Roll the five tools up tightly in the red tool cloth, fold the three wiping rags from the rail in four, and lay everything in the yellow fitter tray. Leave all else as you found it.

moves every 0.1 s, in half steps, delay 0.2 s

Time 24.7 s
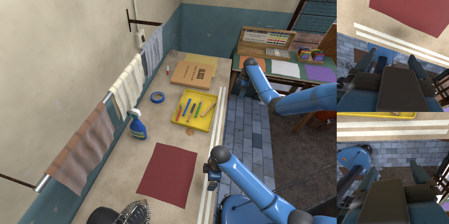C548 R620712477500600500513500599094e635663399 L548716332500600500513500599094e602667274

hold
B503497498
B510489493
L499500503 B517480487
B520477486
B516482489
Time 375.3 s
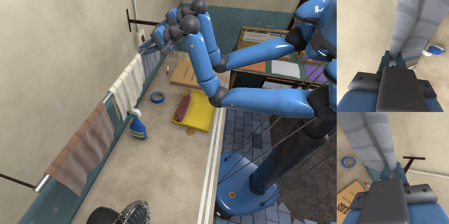C548 R486604482419553525449415515021e571643462 L471604432419553525550585485022e556640394

R508492497 L509498497
R508492497 L509498497
R508492497 L511496496
R509490497 L511496496
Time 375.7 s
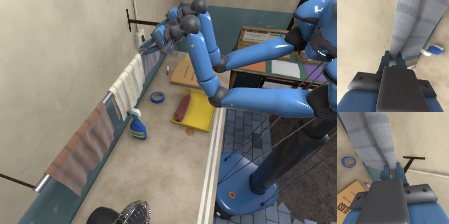C548 R487604481419553525449415516020e571643462 L472603432419553525550585484022e556640394

R511490496 L511496496
R509490497 L511496496
R508492497 L511496496500500500497
R506496498 L508496497500500500496
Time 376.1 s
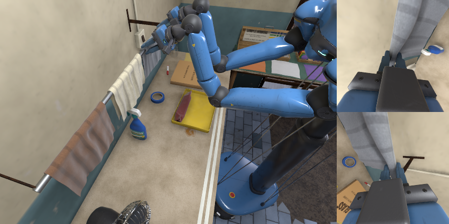C548 R489602481419553525449415516019e571643462 L474603432419553525550585484020e556640394

L502498499500500500490
hold
L500498500
L502498499500500500507
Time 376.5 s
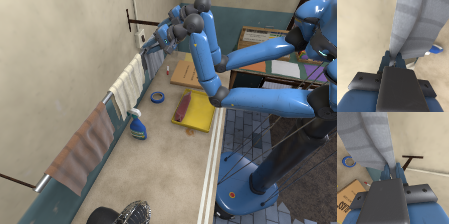C548 R489602481419553525449415515019e571643462 L475602431419553525550585484013e556640394

R502498499
hold
L500500500
hold
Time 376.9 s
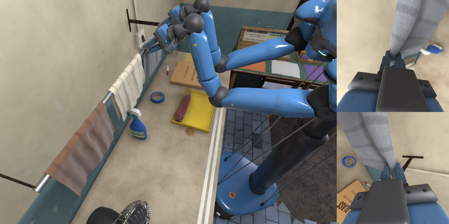C548 R489602481419553525449415515019e571642462 L475602431419553525550585484020e556640394

hold
hold
hold
hold
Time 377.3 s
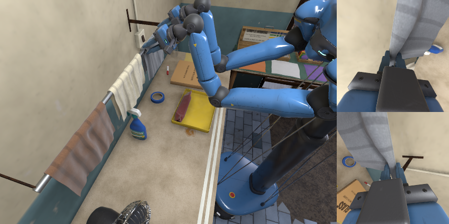C548 R489602481419553525449415515019e571642462 L475602431419553525550585484020e556640394

hold
hold
hold
hold
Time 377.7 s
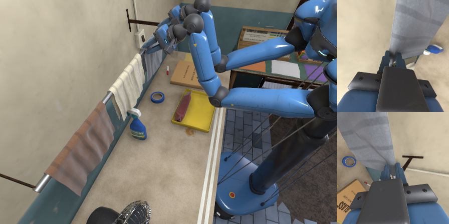C548 R489602481419553525449415515019e571642462 L475602431419553525550585484020e556640394

hold
hold
hold
hold
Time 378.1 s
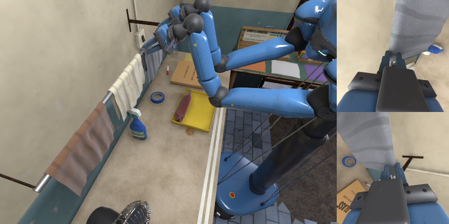C548 R489602481419553525449415515019e571642462 L475602431419553525550585484020e556640394

hold
hold
hold
hold
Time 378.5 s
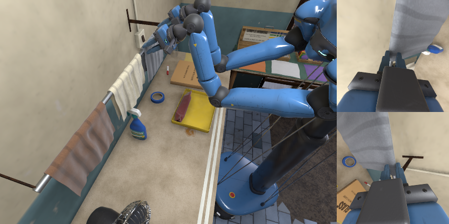C548 R489602481419553525449415515019e571642462 L475602431419553525550585484020e556640394

hold
hold
hold
hold
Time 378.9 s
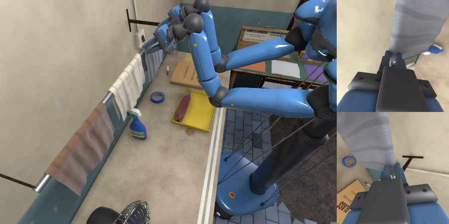C548 R489602481419553525449415515019e571642462 L475602431419553525550585484020e556640394

hold
hold
hold
hold
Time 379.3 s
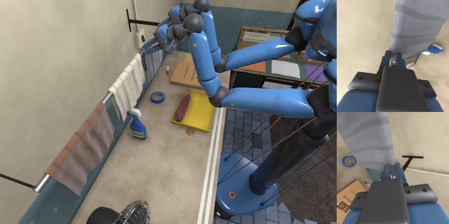C548 R489602481419553525449415515019e571642462 L475602431419553525550585484020e556640394

hold
R500500500500500500507 L500500500500500500506
R498502501500500500513 L498502501500500500512
R498504501 L498502501
R496504501 L498502501
R492506503 L496504501
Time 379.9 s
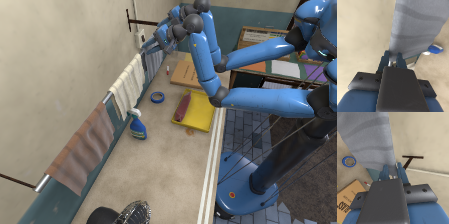C548 R489602481419553525449415515032e571643462 L474603431419553525550585484032e556640394

R489510504 L494506502
R489512504 L492506503
R489510504 L494506502
R494508502 L498506501
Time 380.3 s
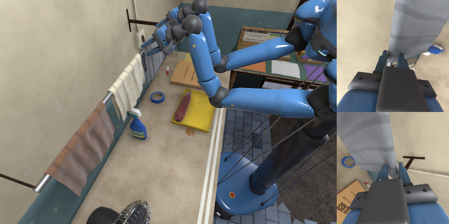C548 R486604482419553525449415515032e572643462 L473604432419553525550585484032e556640394

R500506500 L500506500
R502504499 L500506500
L498506501
L496506501
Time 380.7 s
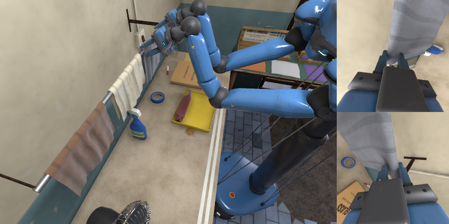C548 R486606482419553525449415515032e572644463 L472605432418552525550585485033e556641394

R498500501 L494508502
L494508500
R498500501500500500493 L494506500499500498492
R497498499 L496504501
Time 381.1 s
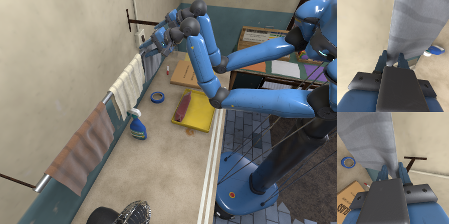C548 R485606482419553525449415515032e572644463 L471606432418552525550585485033e556641393

R497496499500500500490 L498500501499500498490
R498496501500500500492 L498498501499500498490
R498498501 L500502500499500498495
R500498500 L500502500
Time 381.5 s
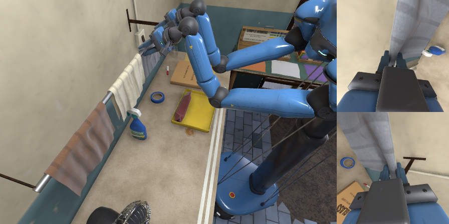C548 R485605482419553525450415515020e572644463 L470605433418552525550585485023e556640394

L502502499
R502496499 L504500499
R506494498 L506500498
R508492497 L509498497
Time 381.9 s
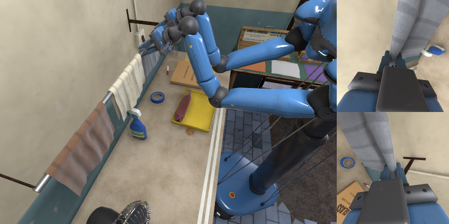C548 R485605482419553525449415515020e572643463 L470605433419552525550585484021e556640394

R509490497 L511496496
R511490496 L513494495
R513490495 L513494495
R511490496 L513494495
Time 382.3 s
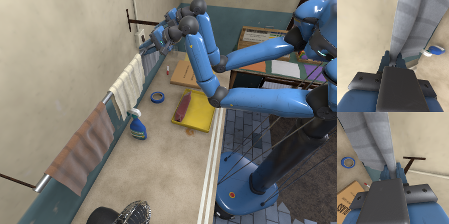C548 R486604482419553525449415516020e572643462 L471604432419553525550585484021e556640394

R509490497500500500490 L513494495499500498490
R509492497500500500490 L511494496499500498490
R509492497501500502490 L512496498500500500490
R509490497 L512496498
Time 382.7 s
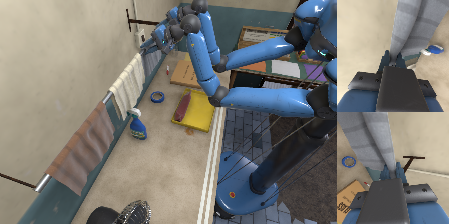C548 R487603481419553525449415516020e571643462 L472603432419553525551585484021e556640394

R511490496 L511494496
R515488495 L513494495
R517486494 L515492495
R519486493 L517492494
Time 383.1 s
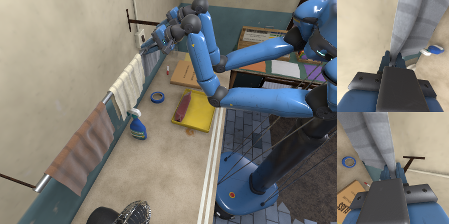C548 R487603481419553524449415516020e571643462 L473603432419553525551585484020e556640394

R519484493 L519490493
R519484493 L517492494500500500491
L508498497500500500494
R500500500499500498495 L500500500500500500494
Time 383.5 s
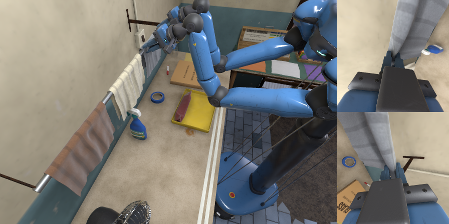C548 R490601481419552525450415515010e571643462 L475602431419553525550585484013e556640394

R494506502499500498495 L494502502499500498494
R494506502499500498495 L494502502499500498495
R498502501 L499500503500500500495
L504498499500500500495
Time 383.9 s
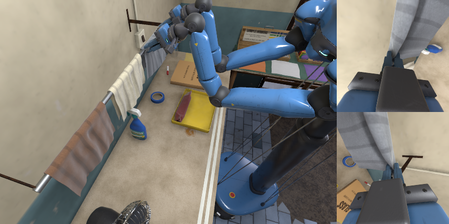C548 R489601481419553525450415515005e571642462 L475602431419553525551585484010e556640394

R502502499500500500500
L500498500
hold
hold
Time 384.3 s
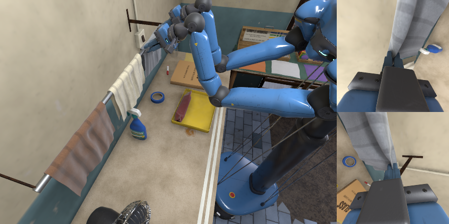C548 R490601480419553525450415515003e571643462 L476601431419553525551585484010e556640394

hold
hold
hold
hold
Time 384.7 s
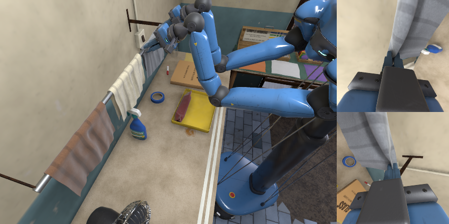C548 R490601481419553525449415515003e571643462 L475601431419553525551585484010e556639394

hold
hold
hold
hold
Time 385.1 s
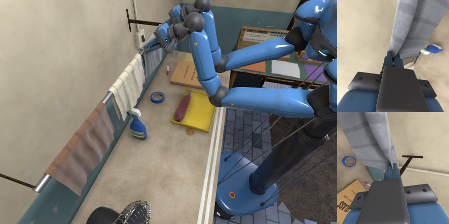C548 R490601481419553525449415515003e571642462 L475601431419553525551585484010e556639394

hold
hold
hold
hold
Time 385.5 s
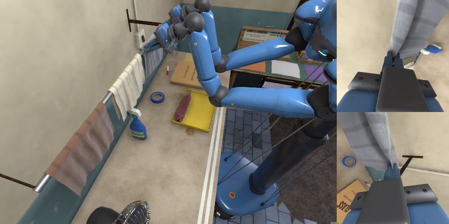C548 R490601481419553525449415515003e571642462 L475601431419553525551585484010e556639394

hold
hold
hold
R502498499 L502498499501500502500
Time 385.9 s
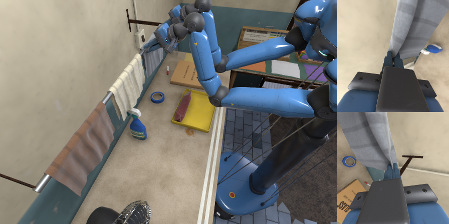C548 R490601481419553525449415515003e571642462 L475601431419553525551585484010e556639394

R506498498 L504498499
R508494497501500502500 L508496497501498502500
R509492497501500504500 L511492496501498504500
R513484495502500506500 L515484495502500506500
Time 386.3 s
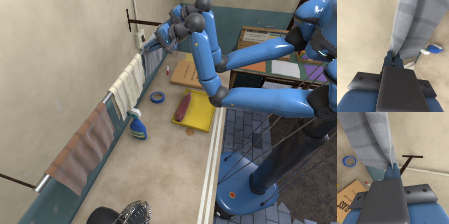C548 R491601480419552525450415515003e571643462 L476601431418552525550585485010e556640395

R520476495502500506500 L517474494503500508500
R523464494503500509500 L521464493503500509500
R525456491504500511500 L525456493504500511500
R528452490505500513500 L529452492505500513500
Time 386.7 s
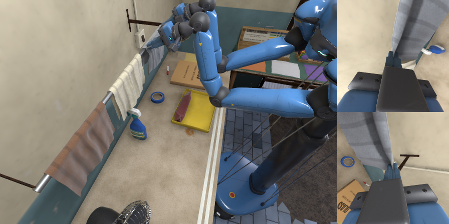C548 R494596479416547526455412514003e571643461 L480596430415547526545588487003e557641395

R531450491503500516500 L532450489503500516500
R535450490503500516500 L534448488504500518500
R538448489506500517500 L538446489507500519500
R542444487507500521500 L542444487507500519500
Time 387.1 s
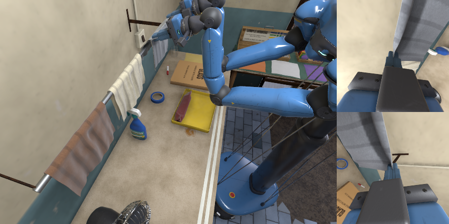C548 R501585477411537527465407511003e570641460 L487585428411536527534593490003e558640397

R547446488508500523500 L544446487505500521500
R548456485507500519500 L546458486505500520500
R548472485503500516500 L546474486505498515500
R548494485502500512500 L545494484504498511500
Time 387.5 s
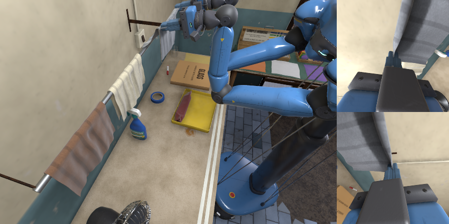C548 R511574474407521528479402506003e570641457 L496574425406521529520598494003e561641400

R547514484503500508500 L547514484503500508500
R547526482502500506500 L547526482502500506500
R544532480501500504500 L544532480501500504500
R535530484 L535530484501500504500
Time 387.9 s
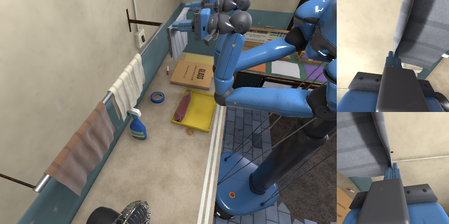C548 R522576471405514528487401504003e573647454 L507576421405514528513599497003e566648401

R523522488501500502500 L524522490
R511510496 L511512496
hold
hold
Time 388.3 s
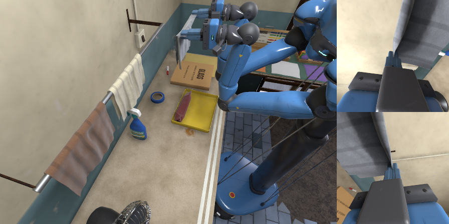C548 R527580468405512528488401504003e577653451 L512581418405512529511599497003e570654400

R498500501
hold
hold
hold
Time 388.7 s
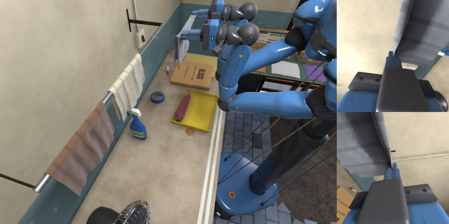C548 R527581468405512529488401504003e576653451 L512581419405512529512599497003e570654400

hold
hold
hold
hold
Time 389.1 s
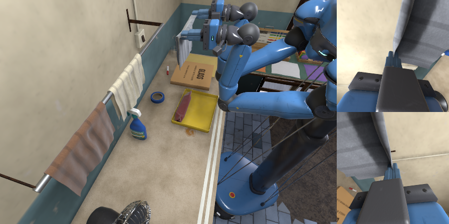C548 R527581468405512528488401504003e576653451 L512581418405512529512599497003e570654400

hold
hold
hold
hold
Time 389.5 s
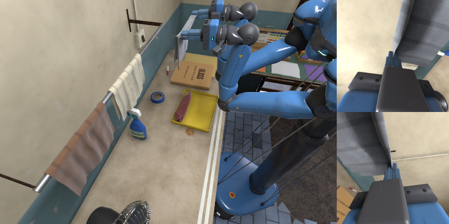C548 R527581468405512528488401504003e576653451 L512581419405512529512599497003e570654400

hold
hold
hold
hold
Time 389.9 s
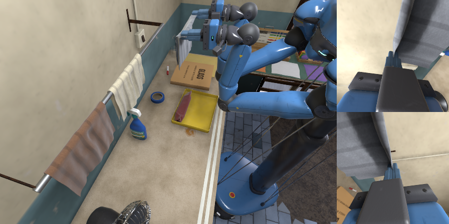C548 R527581468405512528488401504003e576653451 L512581419405512529512599497003e570654400

hold
hold
hold
hold
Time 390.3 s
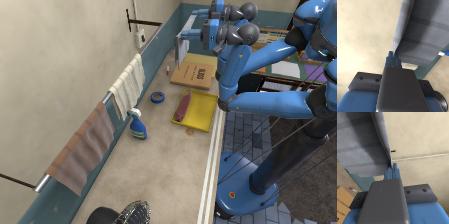C548 R527581468405512528488401504003e576653451 L512581419405512529512599497003e570654400

hold
R501508496499500498500 L501508496499500498500
R499518492499498496500 L501518491499498496500
R495532487499496492500 L504530486497496492500
